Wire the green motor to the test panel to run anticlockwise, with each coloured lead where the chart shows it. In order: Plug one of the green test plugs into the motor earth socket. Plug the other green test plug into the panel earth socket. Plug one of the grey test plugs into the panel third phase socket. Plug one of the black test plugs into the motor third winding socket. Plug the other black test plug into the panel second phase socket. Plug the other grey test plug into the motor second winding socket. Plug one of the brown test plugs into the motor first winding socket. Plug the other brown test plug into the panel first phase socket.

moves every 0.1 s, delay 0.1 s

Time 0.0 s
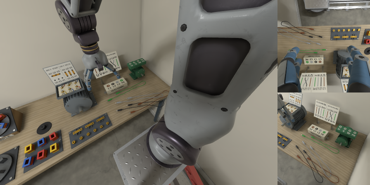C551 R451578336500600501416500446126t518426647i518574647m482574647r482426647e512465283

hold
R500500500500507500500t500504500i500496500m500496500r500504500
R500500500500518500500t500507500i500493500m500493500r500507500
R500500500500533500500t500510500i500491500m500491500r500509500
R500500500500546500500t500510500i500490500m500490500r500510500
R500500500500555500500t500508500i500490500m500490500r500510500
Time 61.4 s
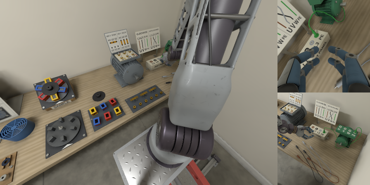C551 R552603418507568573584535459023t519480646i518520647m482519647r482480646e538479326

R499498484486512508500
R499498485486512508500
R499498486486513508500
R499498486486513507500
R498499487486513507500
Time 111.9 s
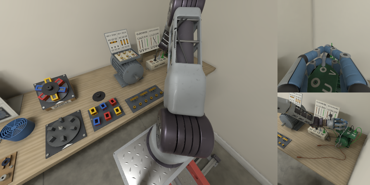C551 R582577485555497583583493445000t518496647i518507647m482511646r482488646e537516362

R500507500
R500506500
hold
hold
R500507500t500520489i500473484m500475487r500524488
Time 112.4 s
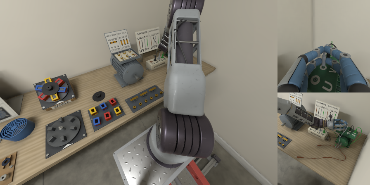C551 R582578485555497583583492445000t519496647i518507647m482511646r482488646e537517363

R499509499t500528482i500461473m500463477r500535478
R499511499t500530480i500459470m500461474r500537476
R500512499
R500513500
R501514501
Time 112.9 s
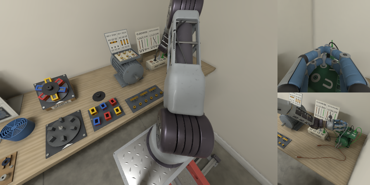C551 R582580485555496583583492445000t519497647i518507647m482510646r482490645e537518364

R501515501
R501512501
R501514501
Rt500528481i500460471m500463475r500534478
R502514501t500525485i500465477m500467481r500529483
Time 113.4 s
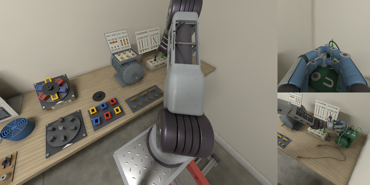C551 R582581485555496583583492445000t519497647i518507647m482511646r482490645e538520365

Rt500521488i500470482m500473485r500524487
Rt500518490i500474485m500476488r500520490
R501514501t500519489i500473484m500475487r500521489
Ri500472483m500474486r500523488
Rt500518491i500475486m500477489r500520491
R502513501t500513493i500481490m500483492r500514494
R502509501t500509496i500487494m500489496r500507498
R502503501t500508496i500489495m500490497r500506498
R502500501m500490497
R502497501t500508496m500491497r500506498
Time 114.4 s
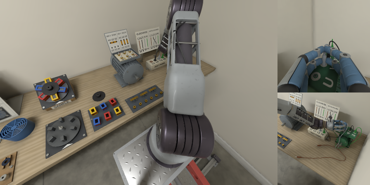C551 R582581485555497583583492445000t519496647i518507647m482512646r482489645e538519364

Rt500503498i500495497m500495498r500503499
Rt500493499i500505499m500502499r500497500
Rt500486499i500512500m500508500r500493501
Rt500486499i500513500m500508500r500492501
Rt500491500i500512501m500507501r500493501
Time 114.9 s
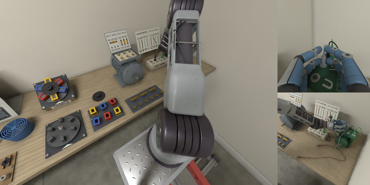C551 R582580485555498583583492445011t519486646i518513646m482516646r482484646e538518363

Rt500497500i500505500m500503500r500497500
Ri500501500m500501500
Rr500501500
R499500499
R499500498
R497500494499499501500
R495499490497498503500
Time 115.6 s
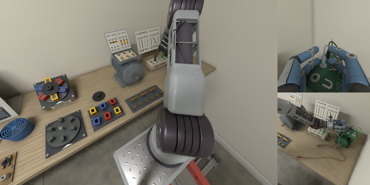C551 R582580485555497583583492445023t519480646i518520647m482520646r482481646e538518363

R494498486496497506500
R494498484494495510500
R495498479493495514500
R496497476492495516500
R496498474491496518500
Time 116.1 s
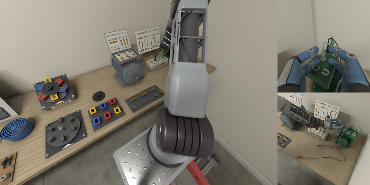C551 R579580478549511586587500451023t519480646i518520647m482520646r482481646e538507356

R498498474491496518500
R499499474490497518500
R501500474490499519500
R500500473490500519500
R501501473490501518500
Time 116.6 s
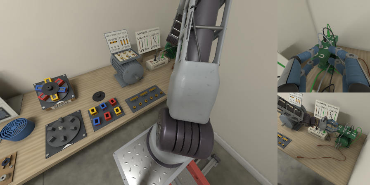C551 R577580464536538585586520454023t519480646i518520647m482520646r482481646e540492343

R502502473490502517500
R503502474489503517500
R503503474488504517500
R503503475488505516500
R504505475488506515500
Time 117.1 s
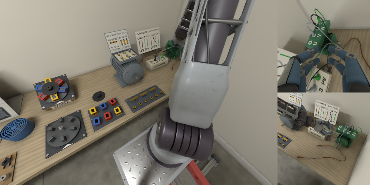C551 R578582450524562575575536445023t519480646i518520647m482520646r482481646e543484332

R504505476487507515500
R504506476486508514500
R504506476486508512500
R504507477485508511500
R504507478485509511500
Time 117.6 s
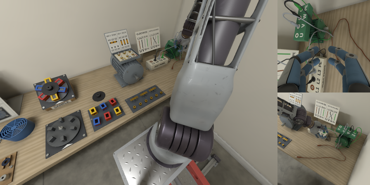C551 R579585437514582556558539428023t519480646i518520647m482520646r482481646e545481328

R504508480484510510500
R504508481484510508500
R504509483484510507500
R503508484484511506500
R503508487483511505500
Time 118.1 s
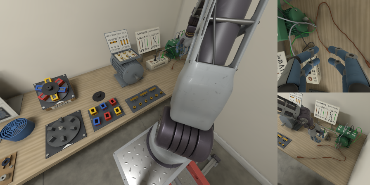C551 R581589426507595530538525411023t519480646i518520647m482520646r482481646e548484330

R502508489483511503500
R501507493486509502500
R500505496489507501500
R501503498493505500500
R500502500496503500500
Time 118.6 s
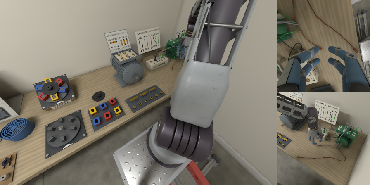C551 R582593420504600504521503402023t519480646i518520647m482520646r482481646e550490338

R500501500
hold
hold
hold
hold
R500500492499499500500
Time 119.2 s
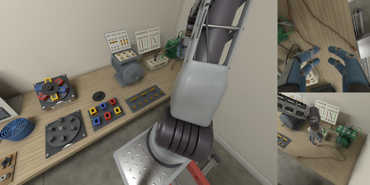C551 R582594420504600500518500402023t519480646i518520647m482520646r482481646e550491339

R500500482499497501500
R500500471498495501500
R501501463497494501500
R501501455497490502500
R501502451498486502500
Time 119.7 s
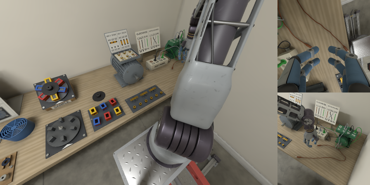C551 R582594407503600497526497403023t519480646i518520647m482520646r482481646e550486333

R500503453499484502500
R500505458500483501500
R500506466501482501500
R501506472502482500500
R501507478502482500500
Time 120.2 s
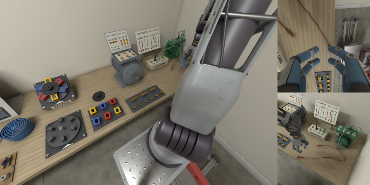C551 R582596386501600498553498415023t519480646i518520647m482520646r482481646e549478320

R500507481502482500500
R500508486502481500500
R500509489502482499500
R500509493501485499500
R500508496501489499500
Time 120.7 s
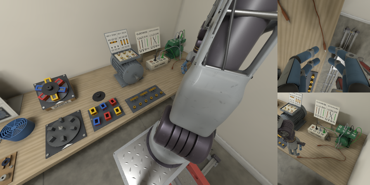C551 R582601378502600502577500436023t519480646i518520647m482520646r482481646e548475314

R500506499501493500500
R500504499500496500500
R500501500500498500500
hold
hold
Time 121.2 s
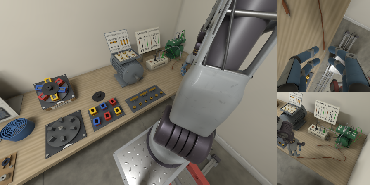C551 R582603377502600503583500444023t519480646i518520647m482520646r482481646e549475315

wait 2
R502508502
R503518504
R504531506
R504538506
R504538504
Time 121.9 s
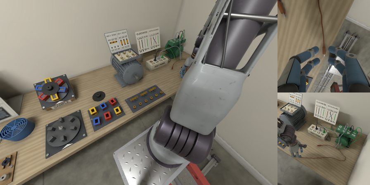C551 R584611379502600503583500444023t519480646i518520647m482520646r482481646e551478319

R502530502
R500521500
R500516500
R500511500
R500507500t500501500i500498500m500499500r500501500
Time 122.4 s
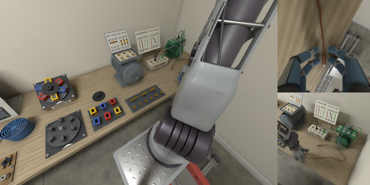C551 R584624380502600503583500444023t519480646i518520647m482520646r482481646e556485328

R500503500t500504500i500495500m500495500r500505500
R500503500t500504500i500495500m500496500
R500504500t500504500i500495500m500496500
Rt500504500i500495500m500496500r500505500
R500505500t500504500i500495500m500496500
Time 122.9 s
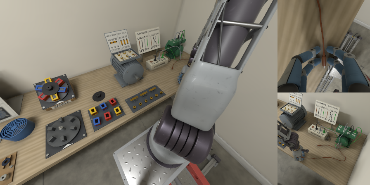C551 R584625380502600503583500444013t519485646i518514647m482517646r482484646e557486329

Rt500504500i500495500m500496500
R500506499t500504500i500495500m500496500r500504500
R500507499t500504501i500495500
Rt500504501i500495500m500496501r500504501
R500508499t500505500i500494500
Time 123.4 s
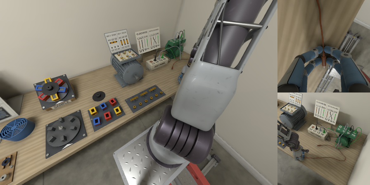C551 R584625380502600503583500444001t519491647i518508647m482514646r482486646e557486330

Rt500507499i500494499m500501500r500504500
Rt500507499i500492499m500501500r500500499
Rt500505497i500493497m500495498r500505498
Rt500509495i500487494m500489496r500510496
Rt500513494i500482491m500483494r500515494
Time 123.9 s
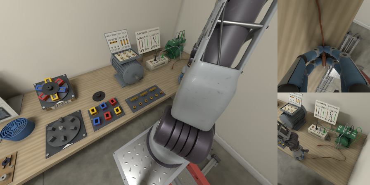C551 R585625380502600504583500444000t519492648i518507648m482513646r482488646e557486329

Rt500514494i500481491m500484494r500515494
R499508500t500508497i500488496m500491498r500508498
hold
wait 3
R499502501501500500500t500509496i500487494m500490496r500510496
R499494502502499499500t500510495i500485493m500488495r500512495
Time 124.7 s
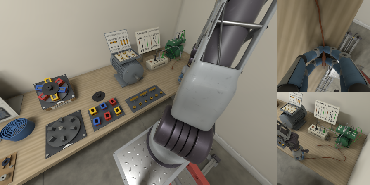C551 R585625380502600503583500444000t519493647i518506647m482511646r482488646e557486329

R498482506505499497500t500511495i500484493m500487495r500513495
R498470512508498496500t500509496i500487494m500490496r500510496
R497463520511496494500t500508497i500489495m500492497r500508497
R496462527514494492500
R495464533516493491500
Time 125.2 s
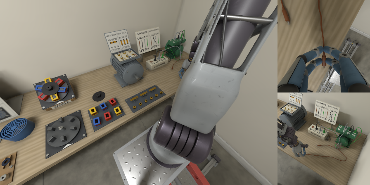C551 R584613387509598516585501448000t519493647i518506647m482512646r482489646e552480323

R495466538516493491500
R495469542516493491500
R495470544516493492500t500509496i500488495m500490497r500509497
R494473546517493493500m500491497
R494474548517493493500i500487494m500489496r500510496
